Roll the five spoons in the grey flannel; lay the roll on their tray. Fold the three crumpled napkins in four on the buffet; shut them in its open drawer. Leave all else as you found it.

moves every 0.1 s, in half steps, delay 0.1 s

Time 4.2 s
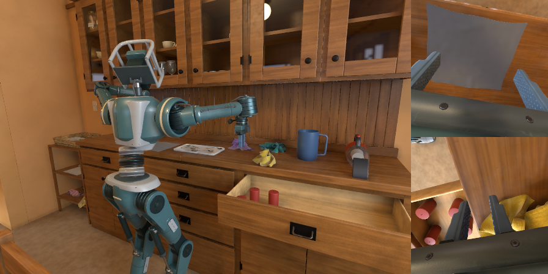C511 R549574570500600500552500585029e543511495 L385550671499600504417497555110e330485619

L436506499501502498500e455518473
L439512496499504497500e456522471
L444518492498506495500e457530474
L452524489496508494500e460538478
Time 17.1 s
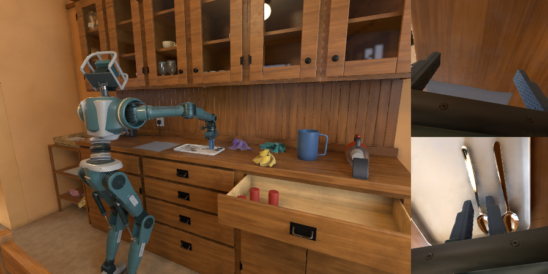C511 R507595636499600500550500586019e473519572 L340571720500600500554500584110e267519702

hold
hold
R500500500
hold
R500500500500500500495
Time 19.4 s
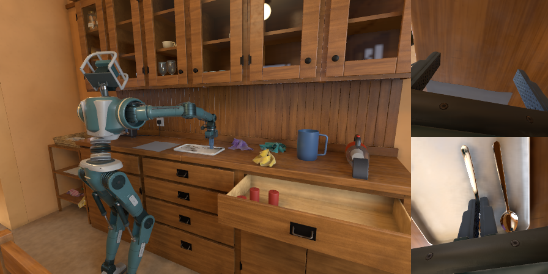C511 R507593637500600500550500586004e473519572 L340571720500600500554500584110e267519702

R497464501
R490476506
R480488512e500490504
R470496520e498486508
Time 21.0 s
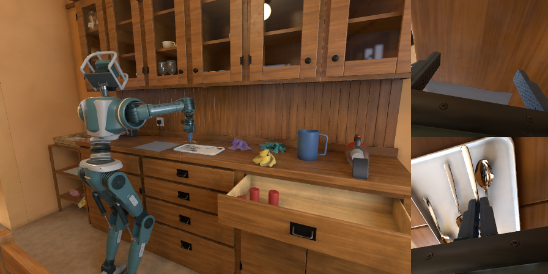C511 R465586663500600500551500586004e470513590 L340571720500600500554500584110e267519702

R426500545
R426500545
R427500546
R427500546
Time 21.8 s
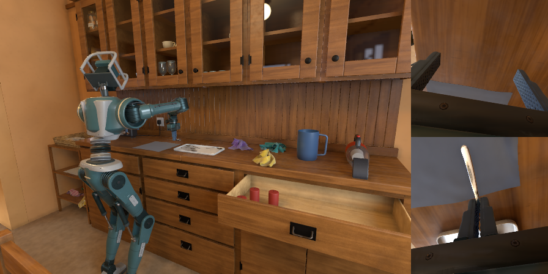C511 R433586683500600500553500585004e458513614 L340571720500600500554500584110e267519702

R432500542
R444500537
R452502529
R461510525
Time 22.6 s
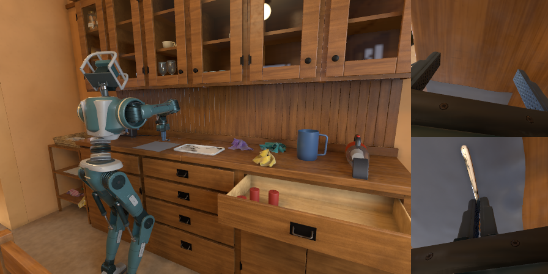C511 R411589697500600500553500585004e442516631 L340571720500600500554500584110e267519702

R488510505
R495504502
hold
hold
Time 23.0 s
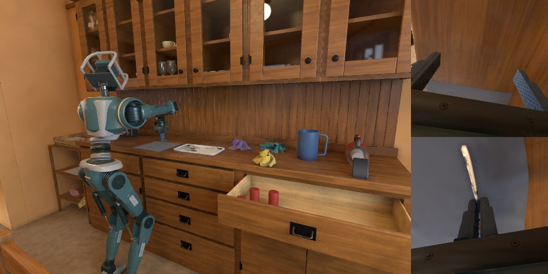C511 R408592698500600500553500585004e439518633 L340571720500600500554500584110e267519702

R500502500
R500506500
R499510502
R501512503
R502512501
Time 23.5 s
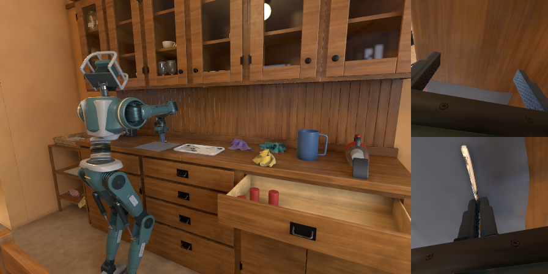C511 R408593698500600500553500585004e439519633 L340571720500600500554500584110e267519702

R500510500
R500506500500502500500
R500504500
R500506500
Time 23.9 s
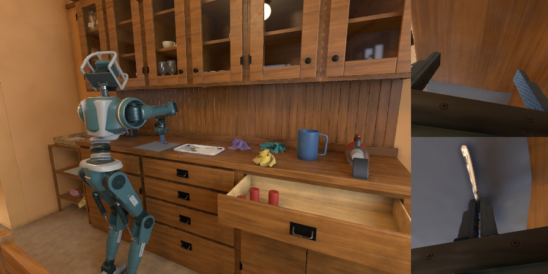C511 R408595699500600500553500585004e439520633 L340571720500600500554500584110e267519702

R500506500
R500506500
R500504500
R500506500
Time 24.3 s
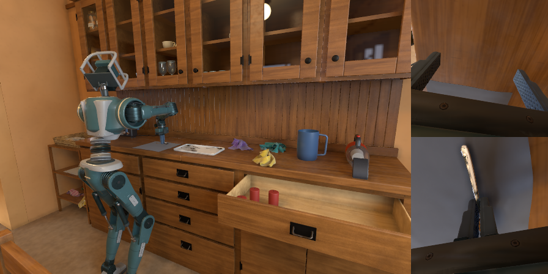C511 R408596699500600500553500585004e439521633 L340571720500600500554500584110e267519702

R500506500
R500506500
R500500500
hold
hold
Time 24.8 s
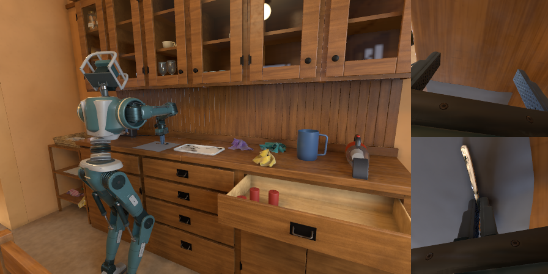C511 R408597699500600500553500585004e439521633 L340571720500600500554500584110e267519702

hold
hold
hold
R500498500
R500498500500500500515
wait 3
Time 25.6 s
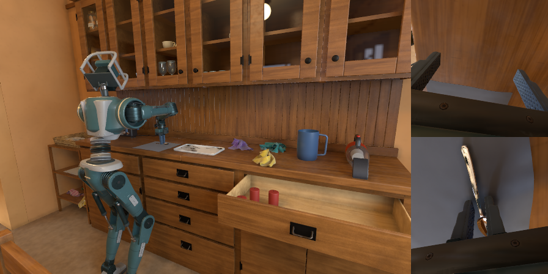C511 R408597699500600500553500585019e439521633 L340571720500600500554500584110e267519702

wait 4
R500494500
R500488500
R500476500
R500468500
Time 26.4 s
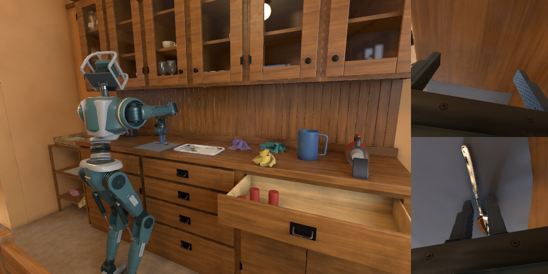C511 R408595699500600500553500585019e439520633 L340571720500600500554500584110e267519702

R501464498
R502466496
R508478493
R519492485
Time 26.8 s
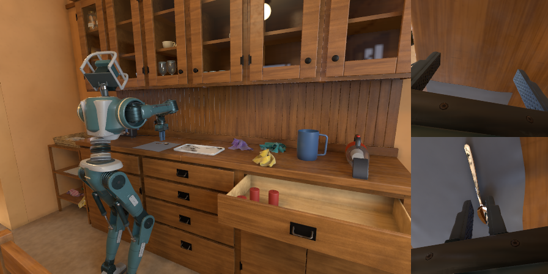C511 R408588698500600500553500585019e440516632 L340571720500600500554500584110e267519702

R530498475
R540498469
R548498462
R555500454
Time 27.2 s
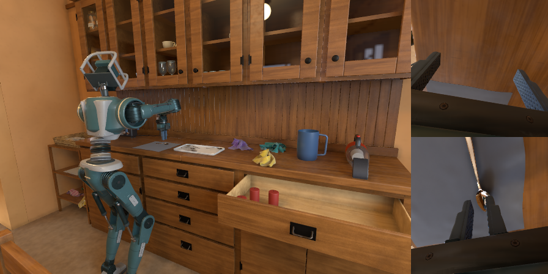C511 R414587693500600500553500585019e446515627 L340571720501600500554500584110e267519702

R562500448
R567498446
R568498445
R566498444
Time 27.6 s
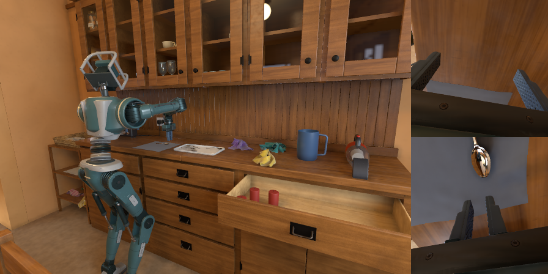C511 R427586683500600500553500585019e457513616 L340571720501600500554500584110e267519702

R565498446e537492440
R567498446e532492440
R568500445e530496437
R566500444
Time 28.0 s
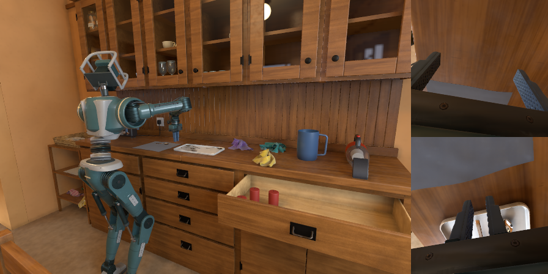C511 R441586671500600500553500585019e465512602 L340571720501600500554500584110e267519702

R563498446
R561498450
R554500455498502499500
R546504463
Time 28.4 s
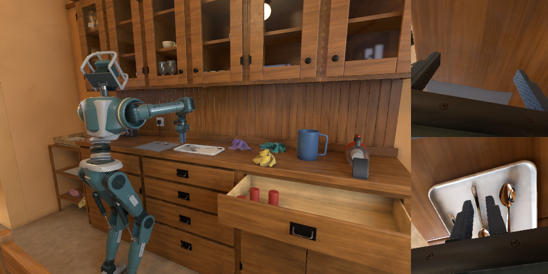C511 R455586659500600500553500585019e471512587 L340571720501600500554500584110e267519702

R534510472500500500500
R524516479
R516514486
R511508492
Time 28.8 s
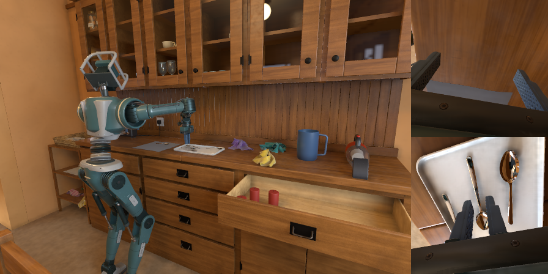C511 R463588652500600500554500584019e472514580 L340571720501600500554500584110e267519702

R504504496
hold
hold
hold
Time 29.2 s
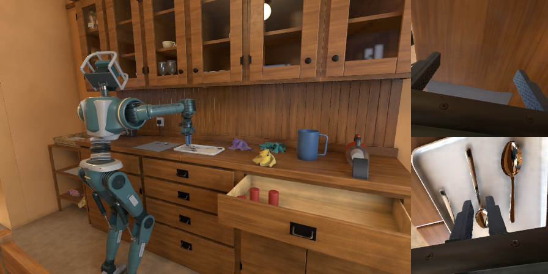C511 R465589651500600500554500584019e473514579 L340571720500600500554500584110e267519702

R500504500
R500510500500502500500
R500514500
R499516502500502500500
R497518501500502500500
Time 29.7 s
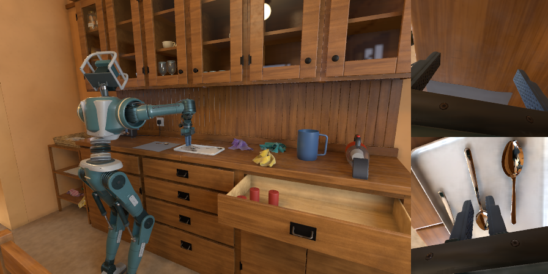C511 R465591651500600500555500584019e473515579 L340571720500600500554500584110e267519702

R498518499500502500500
R500516500
R500512500500502500500
R500506500e499492502
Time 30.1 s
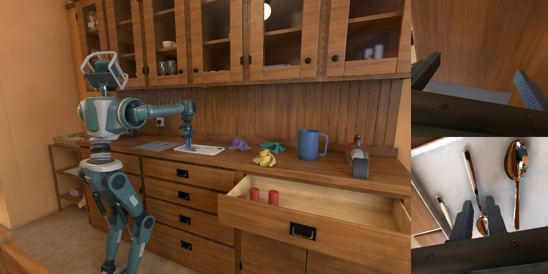C511 R464594651500600500556500583019e473517580 L340571720500600500554500584110e267519702

Re499492502
hold
hold
R500500500500500500495
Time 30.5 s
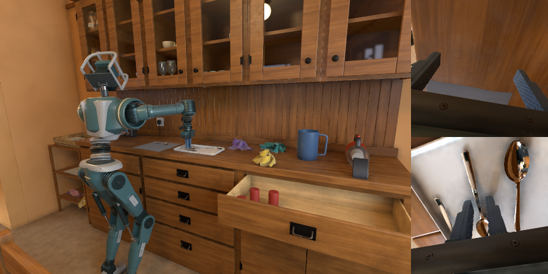C511 R464595651500600500556500583019e472516580 L340571720501600500554500584110e267519702

hold
hold
R500500500500500500495
hold
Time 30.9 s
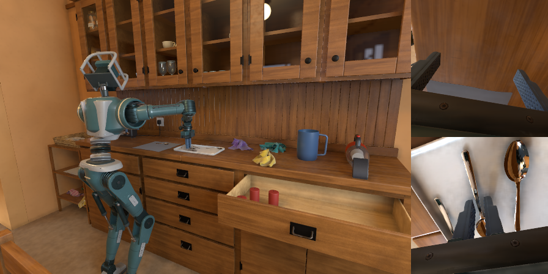C511 R464595651500600500556500583010e472516580 L340571720501600500554500584110e267519702

R500500500500500500497
hold
R500500500500500500497
hold
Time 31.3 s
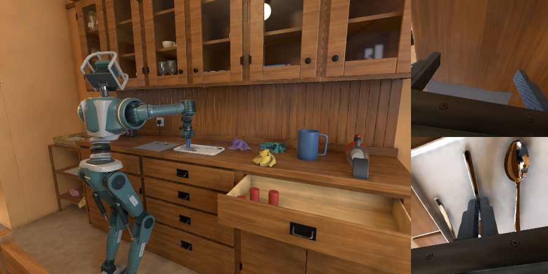C511 R464595651500600500556500583005e472516580 L340571720500600500554500584110e267519702

hold
R500500500500500500505
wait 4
R501496498
R501488498
R500476500
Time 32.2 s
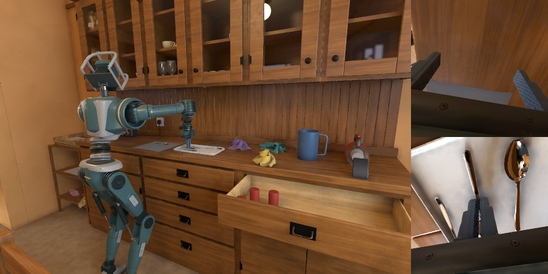C511 R464595650500600500556500583005e473516580 L340571720500600500554500584110e267519702

R500468500
R500466500
R497470501
R488482510
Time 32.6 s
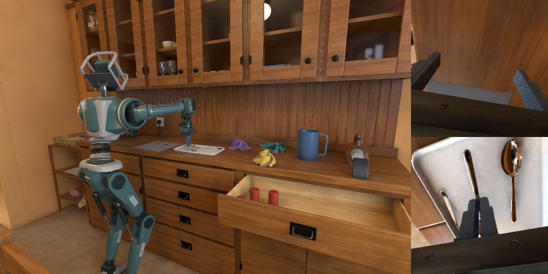C511 R464588650500600500556500583005e473514579 L340571720500600500554500584110e267519702

R478494518
R466500528
R458500535
R449500544500498500500
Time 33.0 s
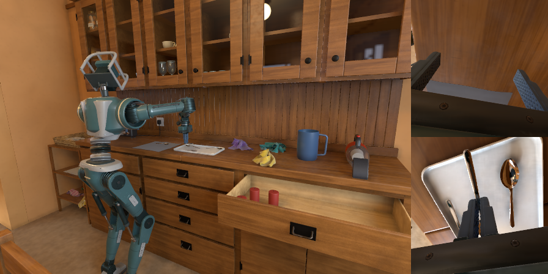C511 R459587655500600500556500583005e472513582 L340571720500600500554500584110e267519702

R442500549
R435498553
R434498556e474492565
R431498557502498501500
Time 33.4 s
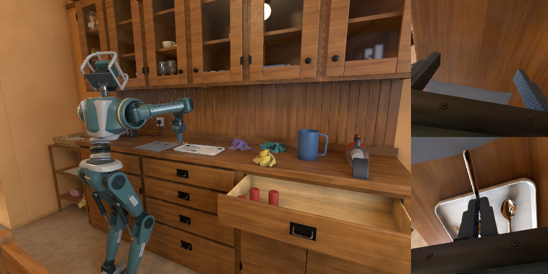C511 R446586666500600499556501583005e468513595 L340571720500600500554500584110e267519702

R434498556
R432500555
R434500556500498500500
R434500556
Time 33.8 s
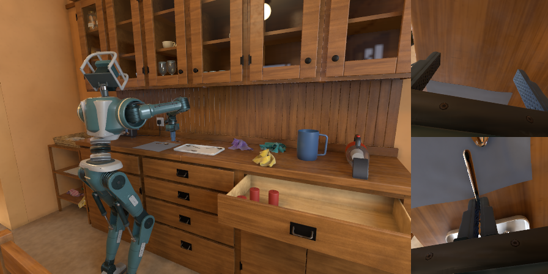C511 R431586678500600500555500584005e461512610 L340571720500600500554500584110e267519702

R435498554
R438498552
R446500545
R453502539
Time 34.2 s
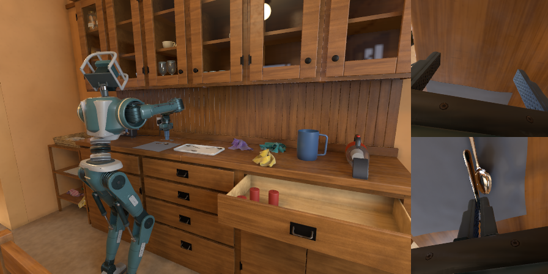C511 R418586690500600500554500584005e451514623 L340571720500600500554500584110e267519702

R461506532501498498500
R469510527
R477514520
R484512514502500501500
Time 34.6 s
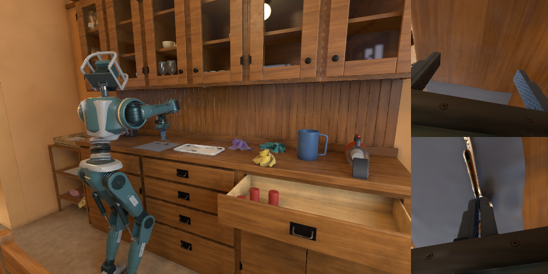C511 R410588697501600500554500584005e442516630 L340571720500600500554500584110e267519702

R491508509
R496504504
hold
hold
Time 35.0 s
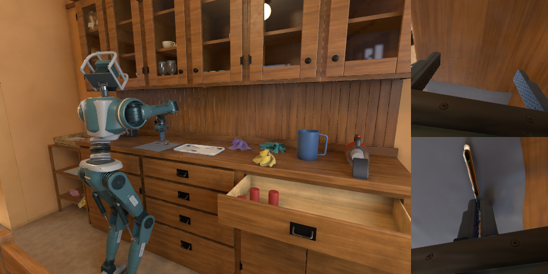C511 R408589698500600501553499584005e440518632 L340571720500600500554500584110e267519702

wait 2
R500502500
R500504500
R500506500
R500506500
R500506500
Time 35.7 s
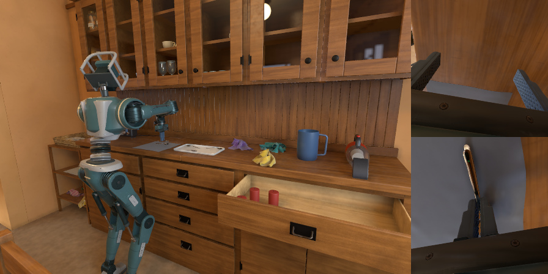C511 R408590698500600500554499584005e440518632 L340571720500600500554500584110e267519702

R500504500
R500504500
R500504500
R500506500
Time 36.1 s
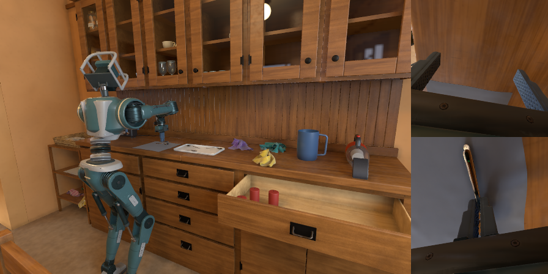C511 R408591698500600500553499584005e440519632 L340571720500600500554500584110e267519702

R500506500
R500506500
R500504500
R500504500
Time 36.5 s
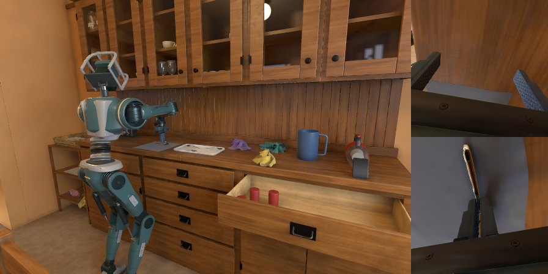C511 R408592698500600501553499584005e440519632 L340571720500600500554500584110e267519702

R498506499497500501500
R498506499
R500506500500500500500
R502504501
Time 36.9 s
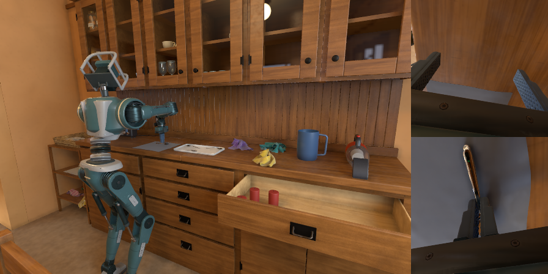C511 R408594698500600499553501585005e439520633 L340571720500600500554500584110e267519702

R500506500
R500506500
R500504500
R500500500
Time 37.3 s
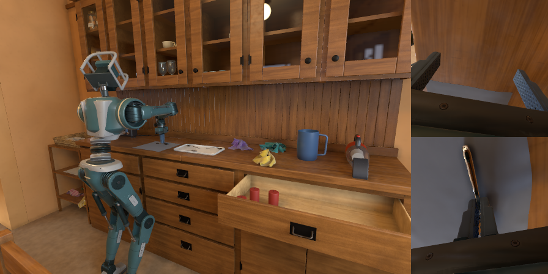C511 R408595698500600500554500584005e439521633 L340571720500600500554500584110e267519702

hold
hold
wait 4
R500500500500500500511
hold
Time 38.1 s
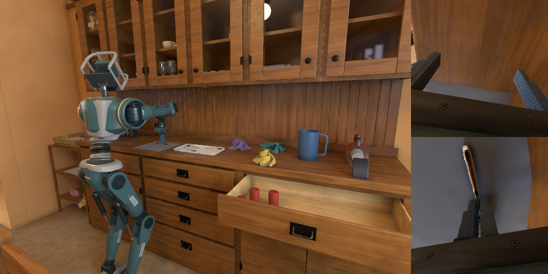C511 R408595698500600500554500584005e439521633 L340571720500600500554500584110e267519702

hold
hold
hold
hold
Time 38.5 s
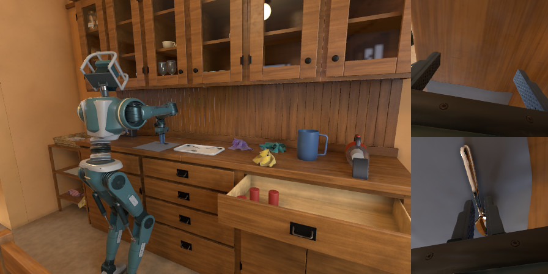C511 R408595698500600500554500584016e439521633 L340571720500600500554500584110e267519702

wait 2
R500494500
R500488500
R500476500
R501468498
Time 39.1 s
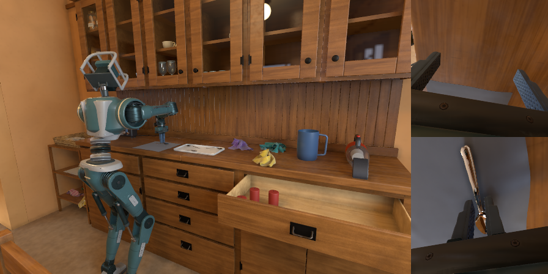C511 R408593698500600500554500584016e439520633 L340571720500600500554500584110e267519702

R501466498
R501470498
R510482489
R520494479
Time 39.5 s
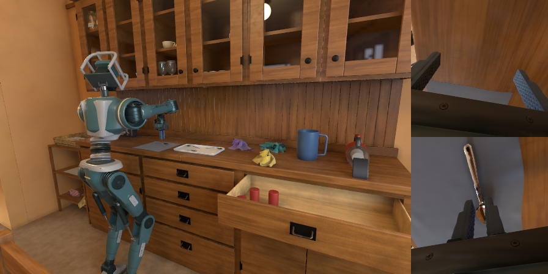C511 R408586698500600500553500585016e440516632 L340571720501600500554500584110e267519702

R530500466
R539500459
R548500450500502500500
R551500443
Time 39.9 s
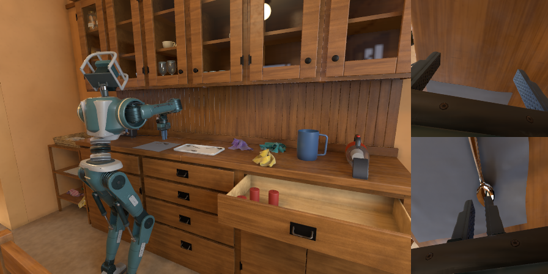C511 R415586690500600500554500584016e447515626 L340571720501600500554500584110e267519702

R556500438
R559500436
R559500436
R559500436
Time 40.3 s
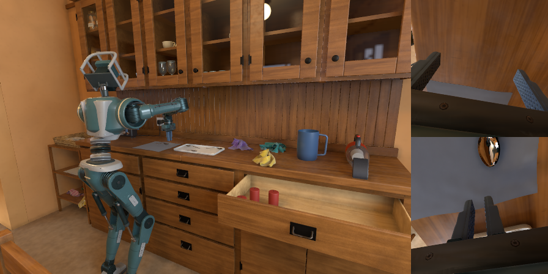C511 R427586676500600500554500584016e459513613 L340571720501600500554500584110e267519702

R560502434e538494429
R560502434e532490427
R559500436
R559500436499502502500
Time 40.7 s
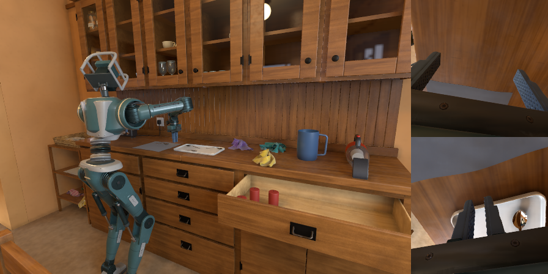C511 R440586662500600500554500584016e467512597 L340571720501600500554500584110e267520702

R559498436
R559500436
R556500438
R551500443
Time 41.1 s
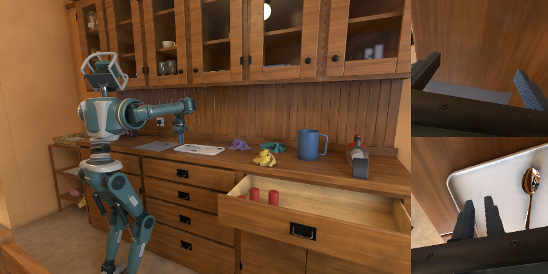C511 R453586648499600500555500584016e472513579 L340571720501600500554500584110e267520702

R546500449
R539502459e501500453
R531506469
R526510475
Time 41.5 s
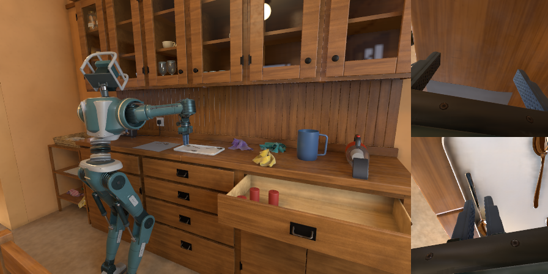C511 R462586638499600500555500584016e473514566 L340571720501600500554500584110e267520702

R522516479
R519516485
R514514489
R508510493
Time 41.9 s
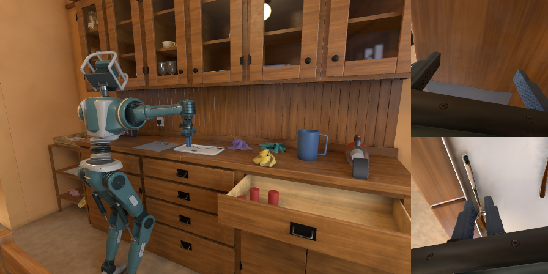C511 R467589634499600500555500584016e473515561 L340571720500600500554500584110e267519702

R504506496
hold
hold
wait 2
R499504502
